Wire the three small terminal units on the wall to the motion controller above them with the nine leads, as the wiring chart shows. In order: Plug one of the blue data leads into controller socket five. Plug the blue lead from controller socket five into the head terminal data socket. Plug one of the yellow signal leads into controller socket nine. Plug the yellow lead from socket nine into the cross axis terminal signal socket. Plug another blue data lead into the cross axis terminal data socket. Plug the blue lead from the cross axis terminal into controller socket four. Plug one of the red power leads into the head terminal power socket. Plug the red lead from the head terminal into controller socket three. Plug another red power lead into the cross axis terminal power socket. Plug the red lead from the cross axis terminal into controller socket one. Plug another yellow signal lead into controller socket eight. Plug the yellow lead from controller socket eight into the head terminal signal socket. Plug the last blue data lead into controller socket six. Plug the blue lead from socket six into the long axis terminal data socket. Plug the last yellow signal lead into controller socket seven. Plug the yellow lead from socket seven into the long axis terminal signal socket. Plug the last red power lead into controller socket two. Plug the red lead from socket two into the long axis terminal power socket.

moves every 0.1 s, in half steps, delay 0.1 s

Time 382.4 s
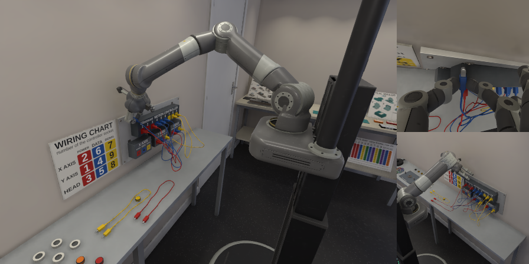C524 R428593493475583551543463582008t500483675i530600675m500515678r470600675e527497496

R496506505
R496506505t500505499
R496506505
R499508504502498501500
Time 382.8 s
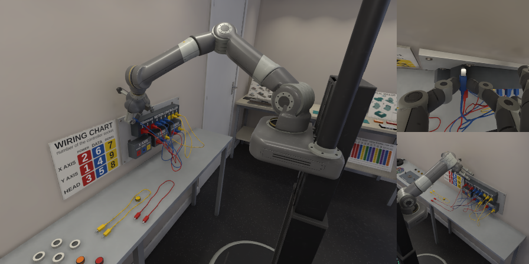C524 R427594494475582551543463582008t500483675i530600675m500515678r470600675e527498496

R501506504505496510500
R503504503509492519500e517492514
R506504502513488525500
R504506501514488528500
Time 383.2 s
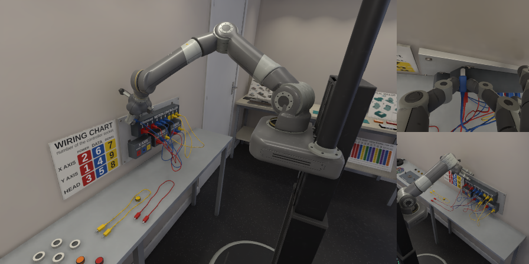C524 R427595495465577554543462582008t500483676i530600675m500515678r470600675e528497498

R504508501516486530500e515498513
R506510502517484533500e513508519
R505510504516484534500e509516519
R503510503515486534500e502526521
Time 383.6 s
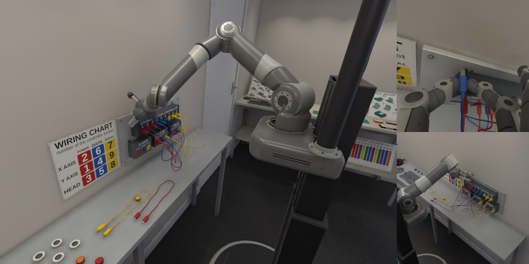C524 R427596495443559557543462582008t500483676i530600675m500515678r470600675e532496500

R504510501515486532500e497536522
R502508501516486530500e497540524
R502506501509492518500
R502502501504498508500
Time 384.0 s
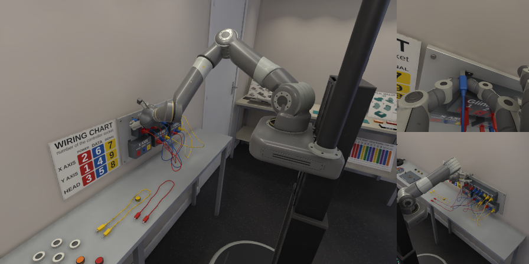C524 R427597495427538556543462582008t500483676i530600675m500515678r470600675e532503505

hold
hold
R499500502
hold
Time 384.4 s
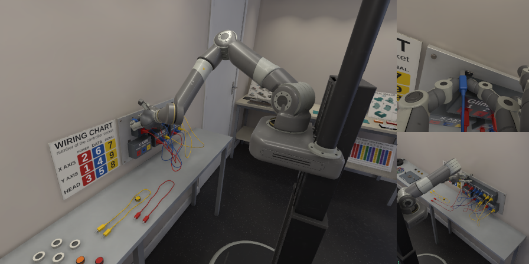C524 R427597495426536556544462582008t500483676i530600675m500514678r470600675e531504506

R499502502
hold
hold
R510494495t500509496i500502499m500488495r500501499
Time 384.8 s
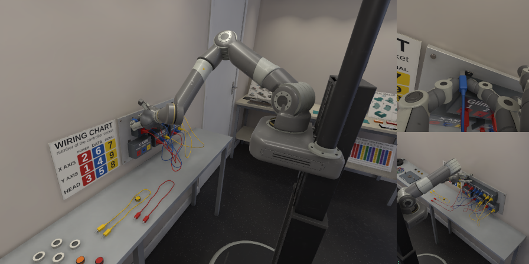C524 R427597495426536556544462582008t500483676i530600675m500514678r470600675e531505506

R519488485499500497500t500518492i500504497m500474488r500503498
R528484469496498492500t500528485m500460476
R532486458492498485500t500530483i500501499m500456472r500499500
R525504453486500471500i500496502r500497501e512460481
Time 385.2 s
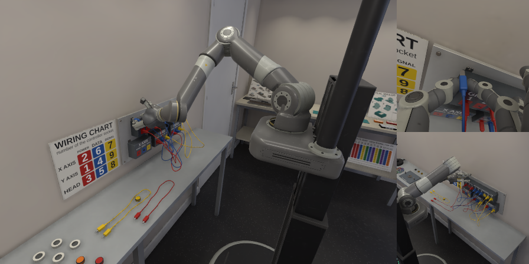C524 R432595490427541555541463583006t500484675i530603673m500514677r470602673e533500505

R515520452483500461500t500529484i500494503r500496502e506468481
R510526453481498454500r500495502e498474479
R509528450483498453500i500496502e491482476
R510538447490498453500e466500467
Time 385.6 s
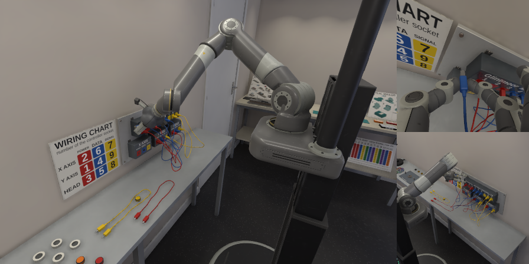C524 R436600480443567548530463588006t500485675i530598675m500514677r470597675e534493500

R511548445501500456500e442520457
R509556459521504473500e423540445
R506562475538506493500e411550424
R503562484545506504500e408554404
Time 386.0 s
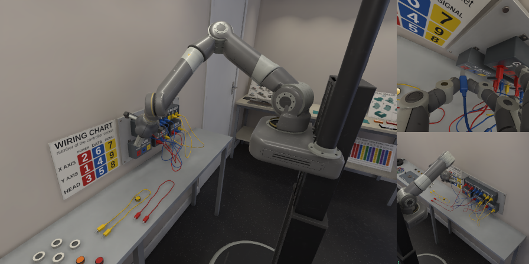C524 R439611470462575554520450584006t500485675i530596676m500514677r470595676e522497491

R503560490550504507500e412564393
R502558494553502506500e419578389
R499560496553500504500e428590388
R499560496552498502500e442600392
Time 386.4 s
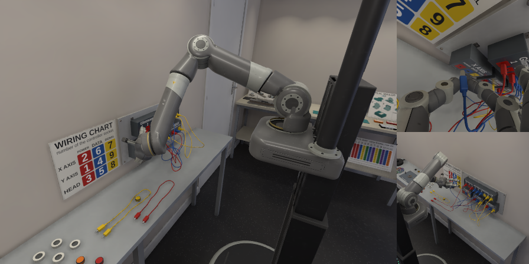C524 R439624469462549578524423560006t500485675i530596676m500514677r470595676e503511469

R501560496551498497500e456608394
R503558505550494495500e470608413
R505556516549490492500e483608434
R513554540545486489500
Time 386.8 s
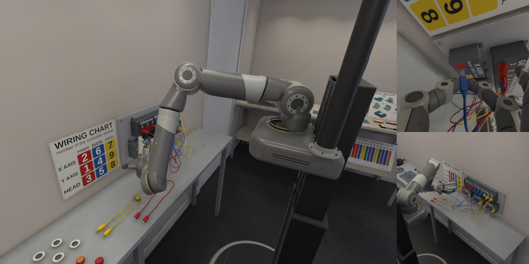C524 R440637469460518590519406527006t500485675i530596676m500514677r470595676e493534448

R519548560540480487500
R519538575534478485500
R517528579528480486500e504542533
R512510571518486491500e504518541
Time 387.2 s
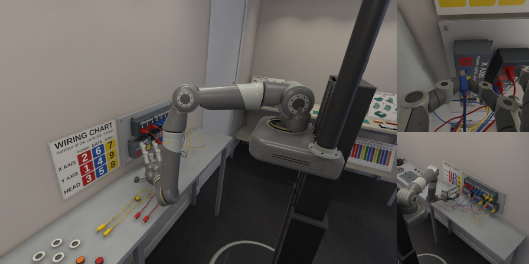C524 R443646483449497586506400500006t500485675i530596676m500514677r470595676e492551443

R503490558508492496500e502492534
R499480544e501480530
R499482531
R498490520
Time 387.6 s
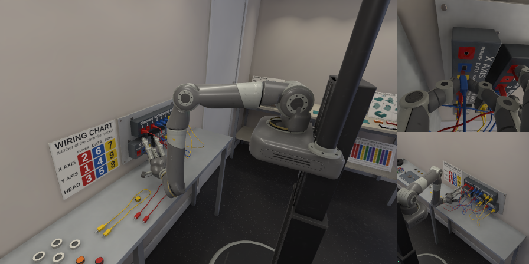C524 R444644495444493583503400494006t500485675i530596676m500514677r470595676e493552451

hold
hold
hold
hold
R500500500502500501500
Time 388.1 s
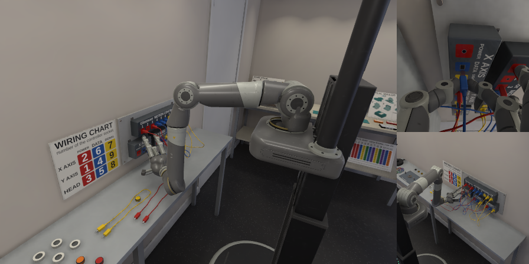C524 R443643496444494583504400495006t500485675i530596676m500514677r470595676e493550453

R497500501504500501500
R495502503506498502500
R495502503508498502500
R495502503508498502500
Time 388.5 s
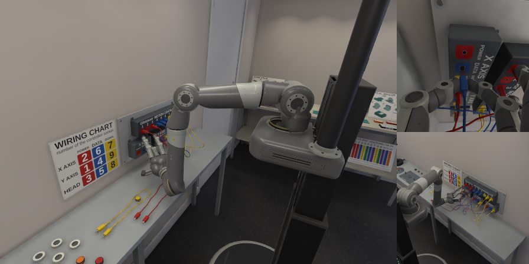C524 R443643497444490582505400491006t500485675i530596676m500514677r470595676e493552452

R493500502508498502500
R492500504506500500500
R490500505
R490500505
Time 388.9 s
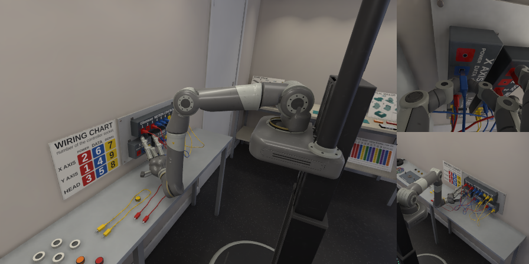C524 R441643497443485581505401486006t500485675i530596676m500514677r470595676e493556451

R492500506
R490500505
R487500507
R485498508
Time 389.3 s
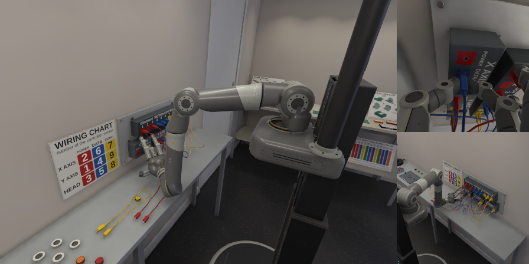C524 R439643498444485581505401486006t500485675i530596676m500514677r470595676e493556451

R487498508
R483498507
R481500509
R480498511
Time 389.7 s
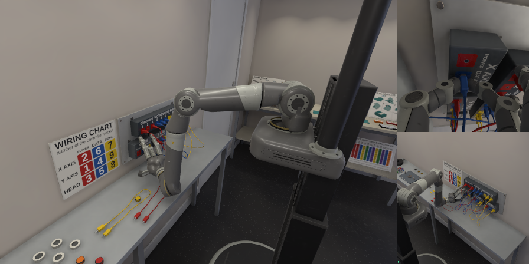C524 R438644499444486581505401486006t500486674i530596676m500515677r470595676e493557452

R478498510499498502500
R497502501500500500500
R497500501
hold
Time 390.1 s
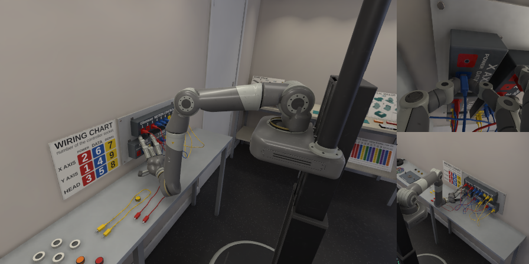C524 R438644499444486581505401486006t500486674i530596676m500515677r470595676e493557451

hold
hold
hold
R489498507499498502500
R484498510
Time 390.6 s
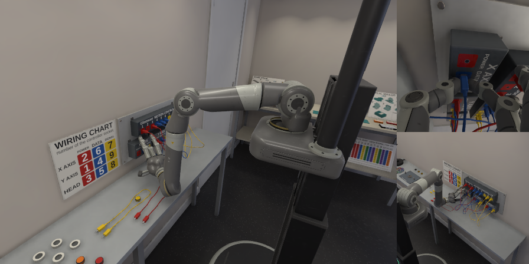C524 R438644499444486581505401486006t500486674i530596676m500515678r470595676e493557451

R479498512500500500500
R474498515
R470496516501500503500
R465496518501500503500
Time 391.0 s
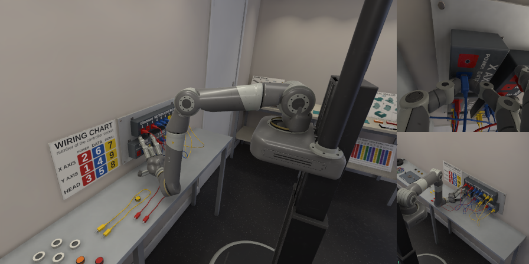C524 R438644499444486582505401487006t500487673i530596676m500516677r470595676e493557452

hold
hold
hold
R475496513
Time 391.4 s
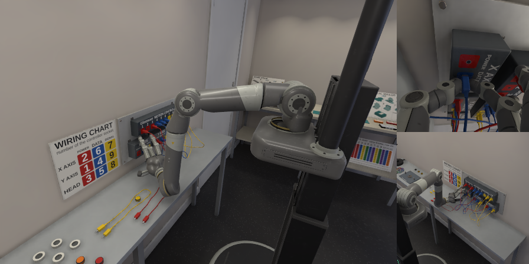C524 R438644499445486582504401487005t500488672i530596676m500517677r470595676e493557452

R484498512
R491500508
R496500507t500519491i500499500m500463481
Rt500507497m500486495
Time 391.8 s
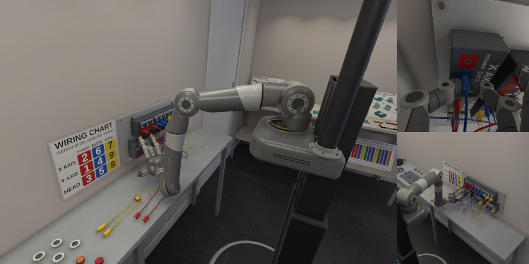C524 R438644499444486582505401486006t500487673i530596676m500516677r470595676e493557451

R494502506t500500499i500501500m500501500
Rt500498500i500501500m500502500
hold
hold
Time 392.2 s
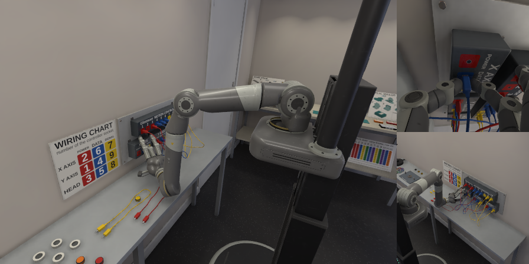C524 R438644499444486582505401486009t500488672i530596676m500521678r470595676e493557451

R499498502t500496501
R509494497494500500500
R522492490487500500500t500496501m500497499e498464508
R527492487485498500500e498464512
R524494489489498501500m500499500
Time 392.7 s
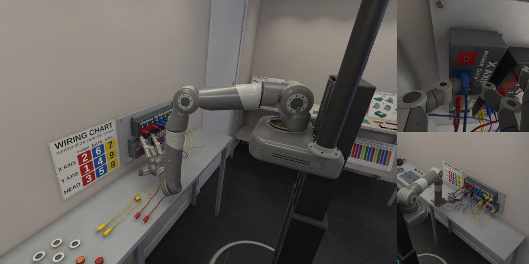C524 R439644499444488582505401490012t500485673i530596676m500520678r470595676e493553452

R513496493493500502500t500501500
R503498497i500505497m500501500r500506497
Rt500498501i500516491m500501500r500518490
Rt500498503i500528481m500497501r500530480
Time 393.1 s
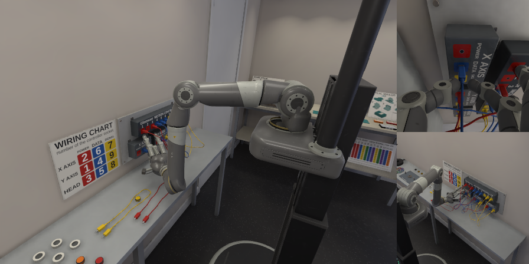C524 R443643497443494582506400497012t500483673i530597676m500518678r470595676e493549452

Rt500499503r500525483
Rt500501502m500496500r500515489
Rt500504501m500494500
Rt500505500m500494500
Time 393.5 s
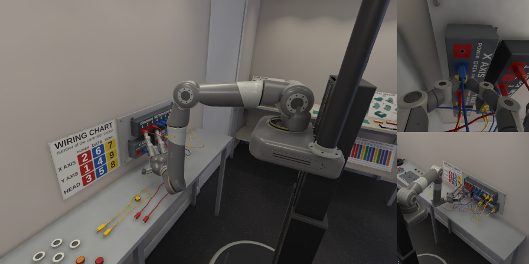C524 R443643497443494582506400497011t500482676i530623658m500516678r470623658e493549452

Rt500505500m500495500
Rt500501499m500498499
Rt500507497i500498502m500490496r500499501
Ri500496504r500498501
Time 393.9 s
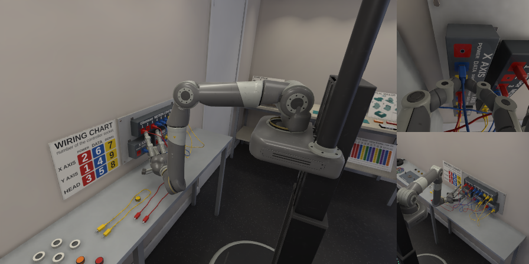C524 R443643497443494582506400497005t500484677i530624657m500512679r470624658e493549452

Ri500495504r500498502
hold
R495500503i500499501r500497503
R488500505i500498501r500499501
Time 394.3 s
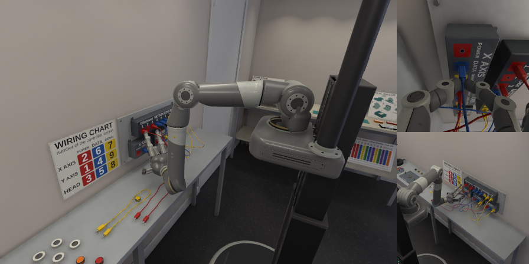C524 R443643497443494582506400497001t500486676i530619661m500510678r470622659e493549452

R483500507
R480500511
R478498510
R473498513
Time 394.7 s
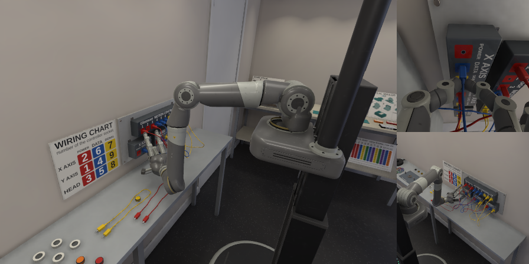C524 R443643497444494583506400497001t500486675i530617663m500511678r470620661e493550453

R468498515
R464496516
hold
hold
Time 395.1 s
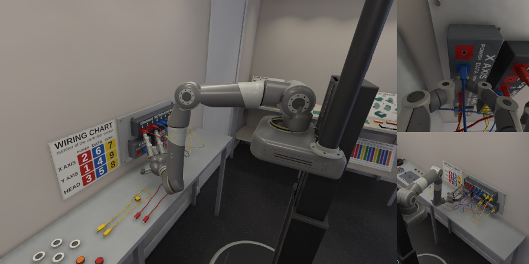C524 R442644498444494583506400497002t500488674i530617663m500513677r470621661e493551453

R466494516
R466494515
R474494511
R483494507
R488494505
R493496502m500491498e501494509
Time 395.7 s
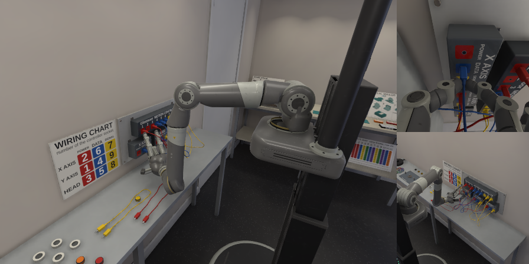C524 R442643497444494583506400497002t500487675i530617662m500512677r470621661e493550452

R493496502t500501500i500502499m500495499r500501499
Rt500497500i500505497m500502500r500503497
Rt500493501i500506495m500507501r500504496
Rt500493501i500505496m500508501
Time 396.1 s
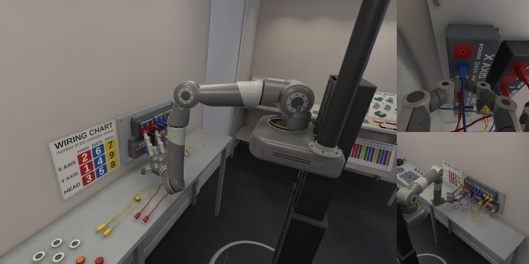C524 R443643497444494582506400497002t500486675i530620661m500511678r470620661e493550453

Rt500493501m500508501
Rt500495500r500503497
Rt500498500m500501500
R501500498
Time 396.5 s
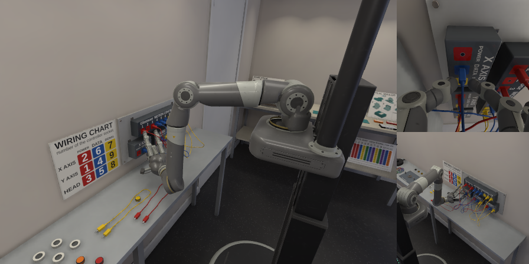C524 R442643498443494582506400497018t500479676i530625657m500520678r470620661e493550453

R502504486498500499500t500501500r500503497
R503508470494500500500r500503497
R502512459487500502500
R500516454480500504500t500499500m500501500r500505495
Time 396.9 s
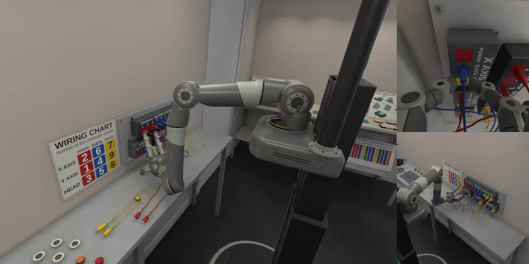C524 R442644494443496582506400499018t500478676i530625657m500519678r470617663e493550452

R496522453470502508500r500508493e499488502
R493524454463504511500t500498500m500502500r500509492e498484514
R491518453460504513500r500509491
R489512446458502514500r500506494
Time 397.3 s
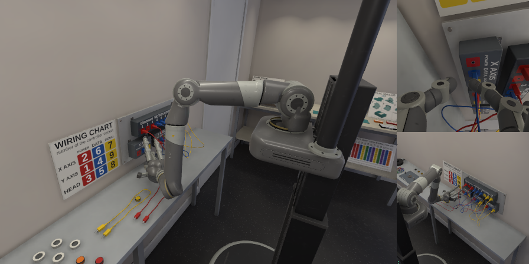C524 R441649484444510582513403521020t500478676i530625657m500520678r470619662e493547451

R489504440455500511500
R490494438453500509500r500503497e507450531
R491490441456500507500r500503497
R493490450463500505500r500503497
